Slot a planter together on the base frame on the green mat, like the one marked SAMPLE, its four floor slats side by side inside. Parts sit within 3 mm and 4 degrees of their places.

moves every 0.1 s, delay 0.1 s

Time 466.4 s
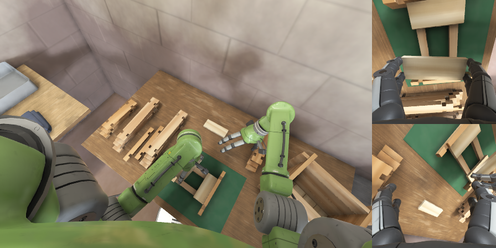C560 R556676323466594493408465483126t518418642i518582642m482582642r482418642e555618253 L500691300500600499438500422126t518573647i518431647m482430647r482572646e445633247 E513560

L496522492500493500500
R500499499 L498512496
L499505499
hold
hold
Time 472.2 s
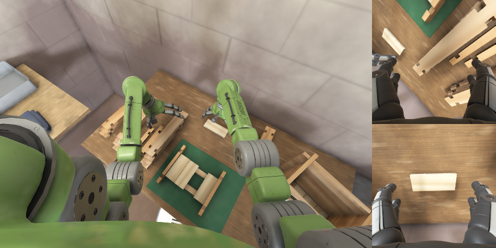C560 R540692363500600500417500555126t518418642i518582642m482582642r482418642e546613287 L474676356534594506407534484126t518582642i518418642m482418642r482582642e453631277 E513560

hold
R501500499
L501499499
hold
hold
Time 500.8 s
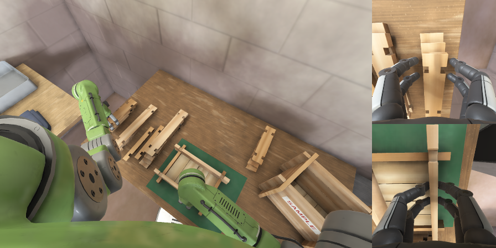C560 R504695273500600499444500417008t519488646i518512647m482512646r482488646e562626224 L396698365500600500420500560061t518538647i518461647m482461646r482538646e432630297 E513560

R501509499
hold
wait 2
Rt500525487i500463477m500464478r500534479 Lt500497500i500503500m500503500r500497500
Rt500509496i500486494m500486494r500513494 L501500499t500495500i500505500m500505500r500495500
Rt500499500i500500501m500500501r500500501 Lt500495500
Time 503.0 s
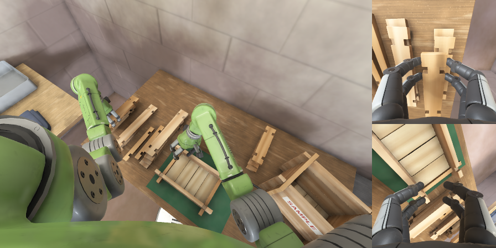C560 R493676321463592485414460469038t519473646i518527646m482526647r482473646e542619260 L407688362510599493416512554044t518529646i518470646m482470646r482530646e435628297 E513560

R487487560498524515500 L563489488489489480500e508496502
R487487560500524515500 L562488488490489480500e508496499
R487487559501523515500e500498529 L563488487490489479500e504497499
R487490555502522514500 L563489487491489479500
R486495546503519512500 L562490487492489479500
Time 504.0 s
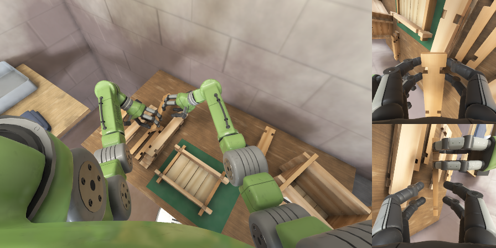C560 R479671367431571515431429516038t519473646i518527646m482526647r482473646e539617282 L463679352568572484430570516044t518529646i518470646m482470646r482530646e443630288 E513560

L501499499500499499500
hold
hold
R493507500t500502500i500498500m500497500r500502500
R486515502499500501500t500504500i500495500m500495500r500504500
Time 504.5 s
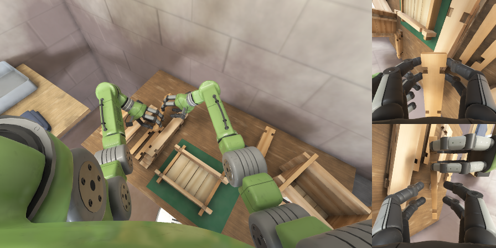C560 R478671367431571516431429515038t519473646i518527646m482526647r482473646e538617282 L464679352569571484431571515044t518529646i518470646m482470646r482530646e443630288 E513560

R484517503
R487513503499500500500t500504500i500496500m500495500r500504500
R493507501t500504500i500496500m500495500r500504500
Ri500496500m500495500r500504500
R501500498t500504500i500496500m500495500r500504500
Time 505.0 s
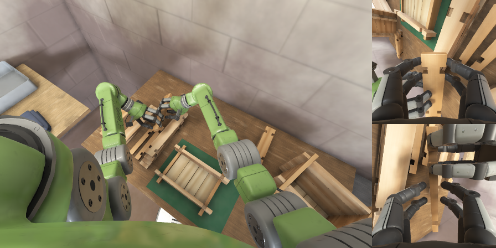C560 R472678368431571514431429517026t519479646i518521646m482519647r482479646e536616286 L464679352569571484431571515044t518529646i518470646m482470646r482530646e444630288 E513560

R501499498t500504500i500496500m500495500r500504500
Ri500496500m500495500r500504500
Rt500504500i500496500m500495500r500504500
Rt500504501i500496501m500495500r500504501
Ri500496500m500500499r500504500
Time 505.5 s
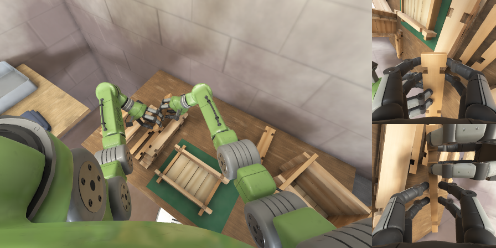C560 R472678369431571514431429517015t519485646i518515646m482514647r482484646e535616287 L464679352569571484431571515044t518529646i518470646m482470646r482530646e443630288 E513560

Rt500499500i500495500m500500499r500505500 Lt500488497i500518495m500517495r500482495
Rt500502499i500497499m500496499r500502499 Lt500496499i500506499m500506499r500494499
Rt500514494i500480491m500477491r500519492 L500498499t500501500i500499500m500499500r500501500
Rt500527487i500464478m500462478r500535479 L500498499t500501500i500499500m500499500r500501500
Rt500533479i500455466m500455466r500545466 L500498499t500502500i500498500m500498500r500501500
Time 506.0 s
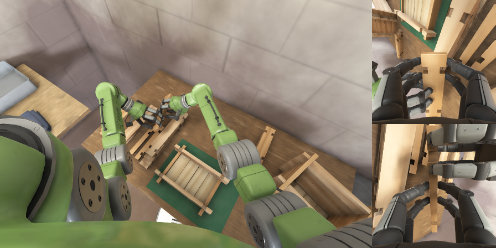C560 R472678369431571514431429517010t519487646i518512647m482512647r482486647e535616287 L464679352569571484431571515047t518531646i518468647m482468647r482531647e443630288 E513560

Ri500456467m500456467 L498496499t500502500i500498500m500498500r500502500
Rr500544468 L494493500t500506500i500495500m500495500r500505500
Rt500531481 L488487502500501501500t500506500i500494500m500494500r500507500
R501499497 L480484503501501502500t500505500r500505500
R502499490500501497500 L469488504502504506500
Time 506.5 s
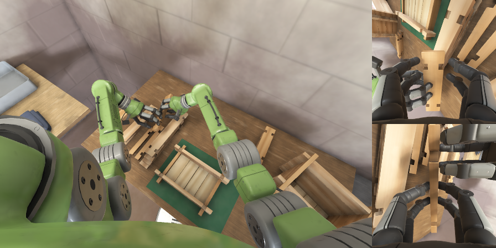C560 R472678368431571514431429517008t519488646i518512646m482511646r482487646e535616286 L458675353568572484430570516059t518537646i518462647m482463647r482537647e441627290 E513560

R503499479499503493500 L459495504503506511500i500499500
R504498463497506487500 L452501506505509516500
R506498449495509482500 L446506505506511519500
R507497441493511479500 L444508505507511521500
R508498439492511479500 L443509505509511521500
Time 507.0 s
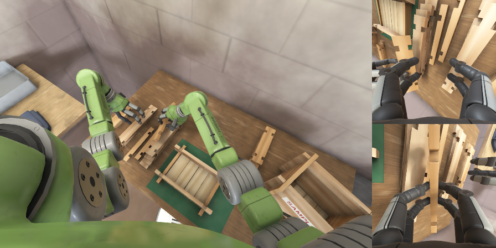C560 R474678352449584517420446527008t519488646i518512646m482511646r482487646e536620272 L435676356548586482420551531061t518538646i518461647m482462646r482538647e437623296 E513560

R508499439491511479500 L444509505510511521500
R508500439490511478500 L443509505510511520500
R508499440489511479500 L444510505511511520500
R508500443488511480500 L446511505511511519500
R507502453490508484500 L457512503510509516500
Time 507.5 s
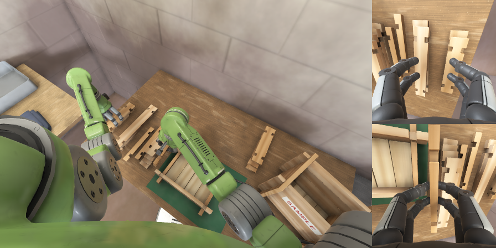C560 R480678318489599507416487552008t519488646i518512646m482511646r482487646e535617253 L402683360511599493417513554061t518538646i518461647m482461646r482538646e432630297 E513560

R505504466492505489500 L469512502508507511500
R503507482495503494500 L484511500505504507500
R501508493 L495508500
R501507498 L501505499
R501504499 Le500491500
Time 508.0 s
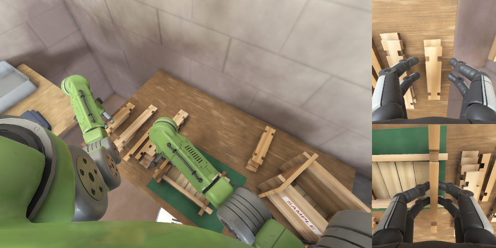C560 R482682310500600500418500557008t519488646i518512646m482511646r482487646e534616252 L393688361500600500420500560061t518538646i518461647m482461646r482538646e432632294 E513560

hold
Le499490501
hold
hold
Le499490502
Le499490502
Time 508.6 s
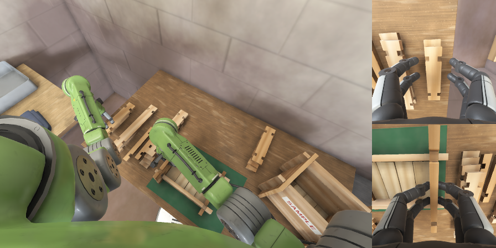C560 R482682310500600500418500557008t519488646i518512646m482511646r482487646e534616252 L393688361500600500420500560061t518538646i518461647m482461646r482538646e432632294 E513560

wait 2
R501502499500499500500 L501504498500499500500
R500504499500498500500 L501511498500498500500
R500506499i500456468m500456466r500543469 L501520497500498500500
R501507498 L501525497500498500500
R501508498 L501526497500498500500
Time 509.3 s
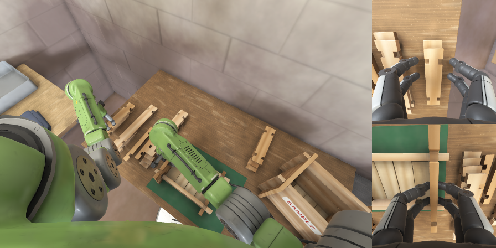C560 R481684310500600500417500555008t519488646i518512646m482511646r482487646e533617252 L394694361500600500419500558061t518538646i518461647m482461646r482538647e432633294 E513560

R501508498 L501520499
R501507499 L501513499
R501505499 L501506499
R501505499 L501502498
R501505499
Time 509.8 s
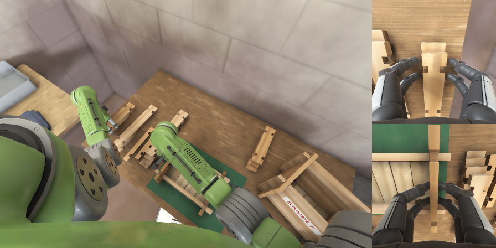C560 R481689310500600500417500555008t519488646i518512646m482511646r482487646e533618252 L394702361500600500418500557061t518538646i518461647m482461646r482538646e432633294 E513560

R501507499
R501508499 L501499499
hold
hold
hold
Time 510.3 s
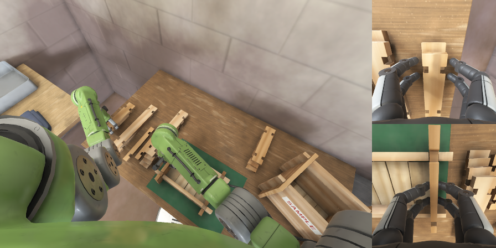C560 R482691310500600500417500555008t519488646i518512646m482511646r482487646e533619253 L394702361500600500418500557061t518538646i518461647m482461646r482538646e432633294 E513560

hold
hold
R501501499
L500499500
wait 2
L501498499
Rt500524487i500465479m500464477r500535480 Lt500497500i500503500m500503500r500497500
Rt500509496i500487494m500486494r500513495 L501499499t500495500i500505500m500505500r500495500
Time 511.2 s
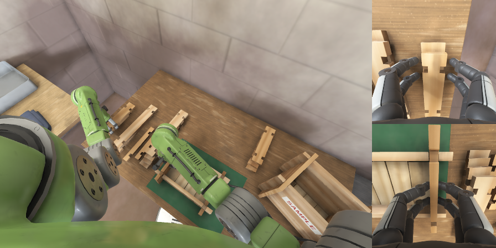C560 R481691310500600500417500555008t519488646i518512646m482511646r482487646e533619253 L394702361500600500418500557061t518538646i518461647m482461646r482538646e432633294 E513560

R501500499t500499500i500500501m500500501r500500501 L501501499
Rt500499500i500501500m500501500r500499500 Lt500495500i500505500m500505500r500495500
R501500499t500499500i500501500m500501500r500499500 Lt500495500i500505500m500505500r500495500
R501497498t500499499i500502499m500502499r500499499 Lt500495500i500505500m500505500r500495500
R501491499t500495499i500506499m500507499r500495499 Lt500495500i500505500m500505500r500495500
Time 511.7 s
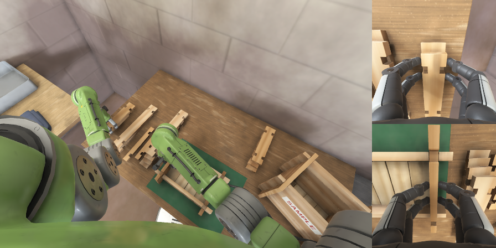C560 R482691310500600500417500555014t519485646i518515647m482514647r482484647e533619253 L394703361500600500418500557047t518531647i518468647m482468647r482531647e432633294 E513560

R500482500501499501500t500487500i500513499m500514499r500488499 Lt500497499i500505499m500505499r500495499
R500475503502499502500i500511500m500513500r500489500 Lt500491498i500514497m500514497r500487497
R501475512504497506500t500493501m500508501 Lt500485495i500523493m500523493r500478493
R502479522507495512500r500497501 L501498499t500483495i500525492m500524492r500476492
R503485531509492517500 L501496499i500524493m500523493
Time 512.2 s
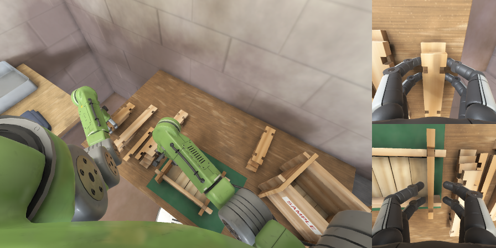C560 R482681315491599505415489551037t519473646i518527646m482527647r482473646e536617251 L394703361500600500418500557044t518529646i518470646m482470646r482530646e432633294 E513560

R503488537511491520500 L501492499r500477493
R504489541512491522500 L502486498i500523493
R503490542512491523500 L504481498500499499500
R503490542511490524500 L515478496498498497500
R503490542510490524500 L528478492496496494500
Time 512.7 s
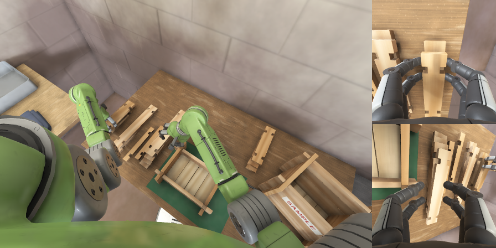C560 R481675336452586518420449532037t519474646i518527646m482527647r482473647e542622254 L396696360501600499417502556044t518529646i518470646m482470646r482530646e433633293 E513560

R503490542509491524500 L542482488494493490500
R502492540508492524500 L550485486493492488500
R498496534506493520500 L554487485492491486500
R494500526505495514500 L555487485492491486500
R492503514503498508500 L555487485493491485500
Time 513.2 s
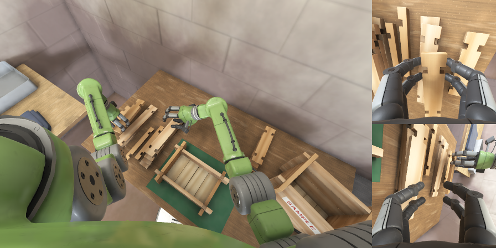C560 R479672355423561518440421514037t519474646i518527646m482527647r482473647e543623268 L421688353521597490412523542044t518529646i518470646m482470646r482530646e439635289 E513560

R493504505 L555487484493491485500
R495502499500500501500 L554487483494491485500
R498500498 L555487483494491485500
L555488484495491484500
L552489486495492485500
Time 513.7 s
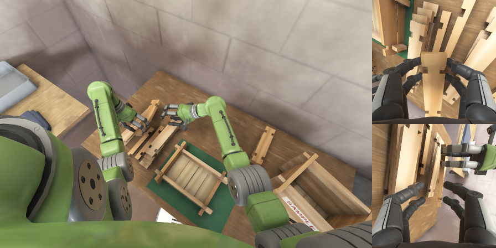C560 R477673357421559518443419513037t519473646i518527646m482527647r482473647e543624271 L449681346546588486416548525044t518529646i518470646m482470646r482530646e445634282 E513560

L540491489497494488500
L526494492498496492500
L513496495499498495500
L505498497
hold
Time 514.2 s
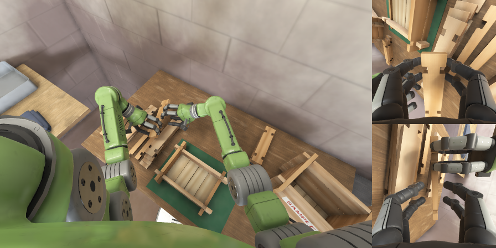C560 R477673357421559518443419513037t519474646i518527646m482527647r482473647e542624271 L461679343557581487421558518044t518529646i518470646m482470646r482530646e447634277 E513560

hold
R492506501t500502500i500498500m500496500r500503500
R484512503t500505500i500496500m500494500r500505500
R482513503r500505500
R486510502t500505500i500496500m500494500r500505500
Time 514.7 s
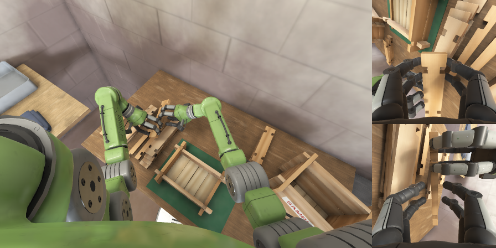C560 R473676358421559517443419513032t519477646i518525646m482523647r482476647e541623273 L461679343557581487421559518044t518529646i518470646m482470646r482530646e447634277 E513560

R492506500t500505500i500496500m500494500r500506500
R497501499500501501500t500505500i500496500m500494500r500506500
Rt500505500i500496500m500494499r500506499
R502499498500500500500t500505500i500496500m500494499r500506499
Rt500505500i500496500m500494500r500505500
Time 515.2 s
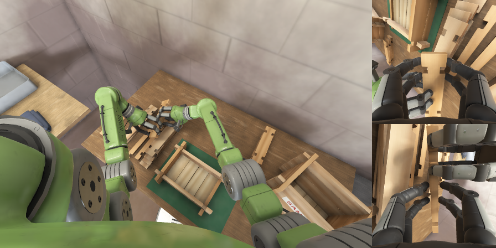C560 R470678359421558518444419514019t519484646i518519646m482515647r482484646e539624275 L462679343557581487421559518044t518529646i518470646m482470646r482530646e447634277 E513560

Rt500505500i500496500m500499500r500504500
Rt499500500i500496500r500499500
R500499499t500499500i500496500m500500499
Rt500507497i500492497m500489496r500509497
Rt500521491i500476488m500471486r500528487
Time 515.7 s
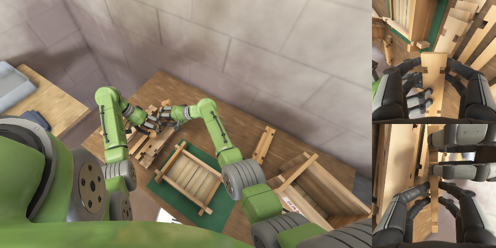C560 R470678359421558518443419514013t518486647i518515647m482515647r482485646e539623275 L462679343557581486421559518044t518529646i518470646m482470646r482530646e447634277 E513560

Rt500531482i500462475m500458473r500541473
R501498499t500533478i500458470m500455467r500544468
Rt500532479r500542469
hold
Rt500531480
hold
Lt500492498i500512497m500512497r500488497
L500499499t501500500i500501500m500501500r500499500
Lt500501500i500499500m500499500r500501500
Lt500502500i500499500m500499500r500502500
L500497499t500502500i500499500m500499500r500502500
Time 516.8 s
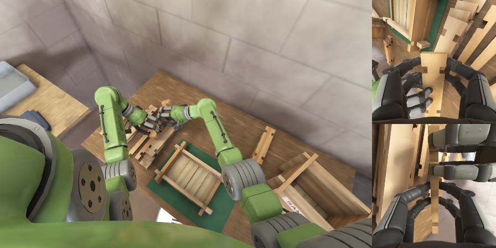C560 R470678359421558518443419513008t519489646i518513645m482513646r482489645e539623275 L461679343557581487421559518047t519531646i518468646m482468646r482531646e447633277 E513560

L498495500t500503500i500498500m500498500r500503500
L493490501t500506500i500493500m500493500r500506500
L488483503500500501500t500506500i500494500m500494500r500506500
L484484507501502504500i500496500m500496500
L482491513502505508500i500499500
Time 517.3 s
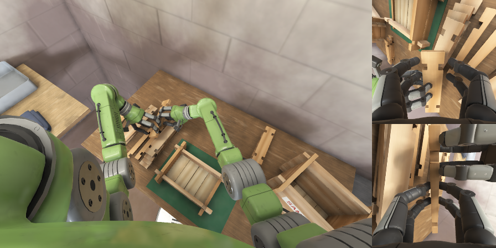C560 R470678359421558518443419514008t519490646i518514645m482513646r482489645e539623275 L458675344557581487421558518058t519536646i518462646m482463646r482536646e446631279 E513560

R503499495500501499500 L481500520504508513500
R508497488499502497500 L479507525506510518500
R516496476498503493500 L478512528507511520500
R525493462497504489500 L478513528508512521500
R532491452496505486500 L478513527510512520500
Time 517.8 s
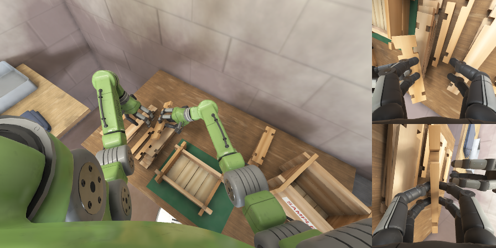C560 R473677354424563519440422516008t519490646i518514645m482513646r482489645e541625268 L447676354534593486413537533061t519538646i518461646m482461646r482538646e445630289 E513560

R535490448495506484500 L479513526511512520500
R535491446494507484500 L481514523511510517500
R535492447494507484500 L486515518509508513500
R535494448493506484500 L491514511506505509500
R535496448493506484500 L496511504
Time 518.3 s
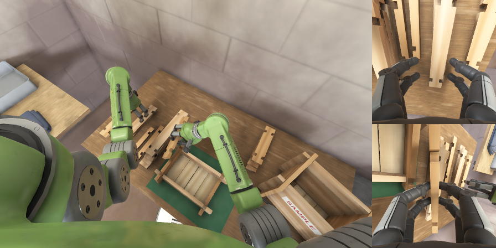C560 R493673327449583521423445531008t519490646i518514645m482513646r482489645e549622238 L435685369502600498416503554061t519538646i518461646m482461646r482538646e447635295 E513560

R535500448492506484500 L500506500
R535504448492506484500e513494465
R535507448491506485500
R536508447491507485500
R536508448491507485500
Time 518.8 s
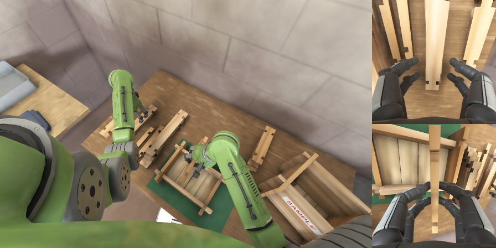C560 R512674300475596513416472546008t519490646i518514645m482513646r482489645e556617218 L435687370500600500416500555061t519538646i518461646m482461646r482538646e447635294 E513560

R535509448490507485500
R531509454491506486500
R525510464493504489500
R516510477495502493500
R507511489
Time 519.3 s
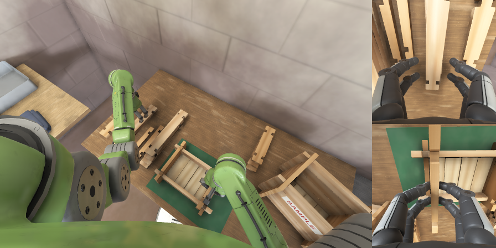C560 R528679278498600502418497557008t519490646i518514645m482513646r482489645e563619208 L435687370500600500416500555061t519538646i518461646m482461646r482538646e447635295 E513560

R502509496
R500506498499500499500
R500503499
Re499526501 Le500488499
hold
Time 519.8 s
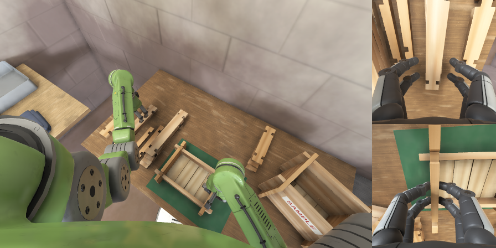C560 R529682277500600500418500557008t519490646i518514645m482513646r482489645e563620208 L435687370500600500416500555061t519538646i518461646m482461646r482538646e447634294 E513560

Re499525499 L500499498
Re499525499
hold
hold
Ri500457469m500456468e499525499
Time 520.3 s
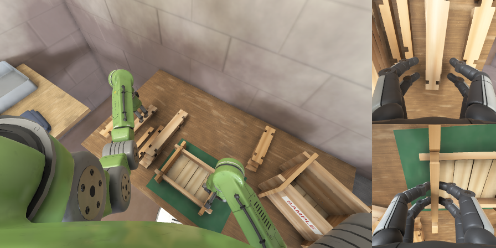C560 R529682277500600500418500557008t519490646i518514645m482513646r482489645e563620208 L435687370500600500416500555061t519538646i518461646m482461646r482538646e447632294 E513560

Re499525499
Re499525499
Re499525499
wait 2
R500501498 L500505498500501500500
R499503498500499500500e501505499 L500511498500502500500e500501498
R499505498e501507500 L500520498500503500500e500503497
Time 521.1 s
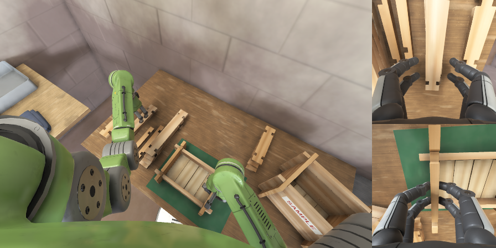C560 R528683276500600500418500557008t519490646i518514645m482513646r482489645e563620208 L435689370500600500417500556061t519538646i518461646m482461646r482538646e447632294 E513560

R500507499500499500500e500503501 L500526498500503500500e500506497
R501508499 L500526498e500506498
R501508499 L500520498
R500507499 L500513499501500500500
R500506498 L500508499
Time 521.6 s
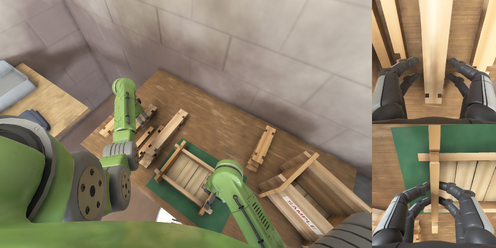C560 R529686276500600499417501556008t519490646i518514645m482513646r482489645e563621208 L434700369500600499419500558061t519538646i518461646m482461646r482538646e447633293 E513560

R500505499
R500505499
R500507499
R500509498
R500506499
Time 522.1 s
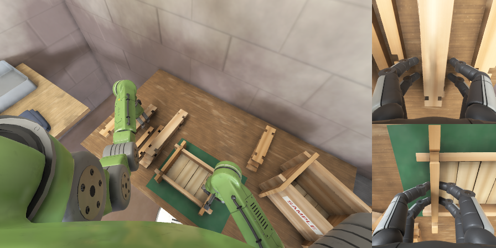C560 R528690276500600500417501556008t519490646i518514645m482513646r482489645e563622208 L434701369500600500419500558061t519538646i518461646m482461646r482538646e447633293 E513560

hold
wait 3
L500500499
R500501499
hold
Rt500530481m500456469
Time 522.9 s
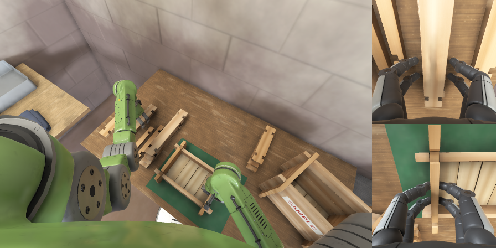C560 R528690277500600500417500556008t519490646i518514645m482513646r482489645e563622208 L434701369500600500419500558061t519538646i518461646m482461646r482538646e447634293 E513560

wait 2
Rt500516492i500475488m500475488r500524488 L500500499t500495500i500505500m500505500r500495500
R500500499t499500500i500499500m500499500r500501500
Rt500499500i500501500m500501500r500499500 L500500499i500505500m500505500
R500500499t500499500i500501500m500501500r500499500 Lt500495500i500505500m500505500r500495500
R500496499t500499499i500502499m500501499r500499499e500503499 Li500505500m500505500r500495500
R500491499t500498500i500502500m500502500r500499500e500505499 Lt500496500i500505500m500505500r500495500e500501500
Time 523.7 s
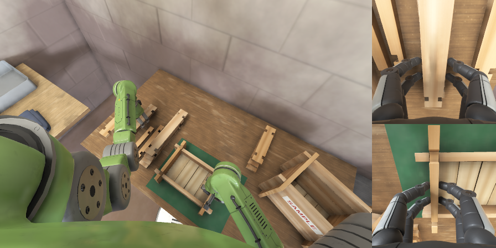C560 R528690277500600500417500556013t519487646i518516646m482515647r482486646e563622208 L434701369500600500419500558049t519532646i518467646m482467647r482532646e447634294 E513560

R500481501501499501500t500491500i500509500m500509500r500491500e499505500 Lt500501500i500500501m500500501r500499500
R499474506502498502500t500487500i500512501m500512500r500487500 Lt500495499i500507499m500507499r500493499
R495473519504495506500t500489500i500510501m500510500r500489500 L500496499t500489497i500515496m500515496r500485496
R490475534506491510500i500504500m500505500 L500492499t500485496i500521493m500522493r500479494
R487479547507488514500i500501500 L502485499i500520494
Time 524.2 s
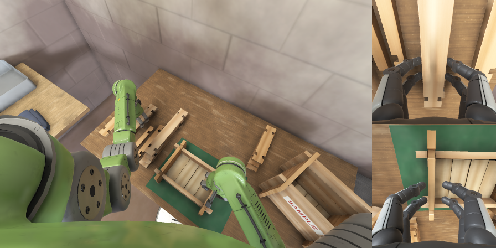C560 R527678282494600504415493552037t518474646i518527647m482526647r482475646e559623210 L434699369500600500418500558045t519530646i518470646m482470646r482530646e447633293 E513560

R486481555508486517500 L506479499499498498500m500520495
R486481559509485519500 L519475498496494494500m500519495
R486481560508485520500 L533474495493491489500
R486482559507485520500 L545476493491487485500
R486482559506485520500 L552478492490485482500
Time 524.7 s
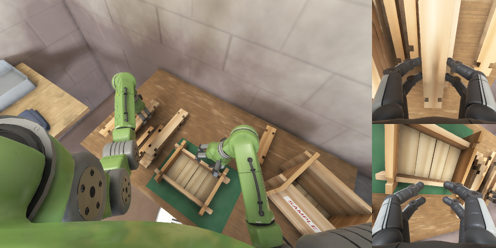C560 R518668312461592510412460526038t518473646i518527646m482527647r482473646e550627233 L444689368511599495414512550044t519530646i518470646m482470646r482530646e449629295 E513560

R485482559505485520500 L556479491490484480500
R484483557504486520500 L557479491491484479500
R484489547502489517500 L556479490492483478500
R484496534501492513500 L556479490494483478500
R486503517501496507500 L555479489495484478500
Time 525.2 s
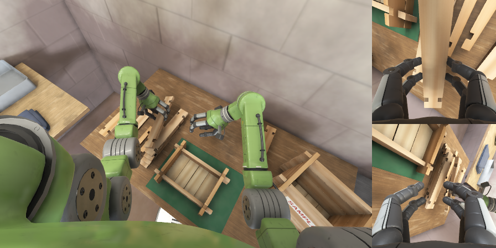C560 R510661337434575503425434504038t518473646i518527646m482527647r482473646e550624259 L470679364542590489413544523044t519530646i518470646m482470646r482530646e450626293 E513560

R490506505 L552481489497485479500
L541485491498488483500
R498501497 L527489494499492488500
L514494497499496493500
hold
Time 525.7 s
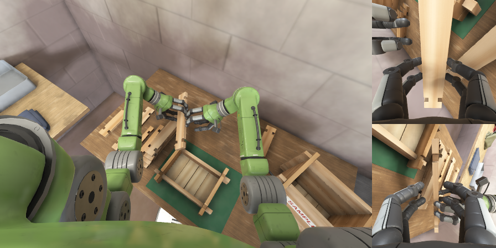C560 R506662343429571501429429501038t518473646i518527646m482527647r482473646e550624265 L494671360569573498427569502044t519530646i518470646m482470646r482530646e453629285 E513560

hold
hold
R492507499t500502500i500498500m500497500r500502500
R485514500t500504500i500496500m500495500r500504500
R483516500i500496500
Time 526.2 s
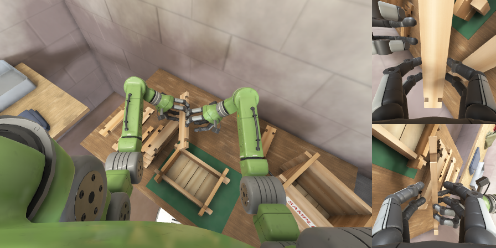C560 R505663342429571501429429501037t518473646i518527646m482526647r482473646e550625265 L495670360571571498429571501044t519530646i518470646m482470646r482530646e453629284 E513560

R487513500501500500500t500504500i500496500m500495500r500504500
R493508500t500504500i500496500m500495500r500504500
Rt500504500i500496500m500495500r500504500
Rt500504500i500496500m500495500r500504500
Rt500504500i500496500m500495500r500504500
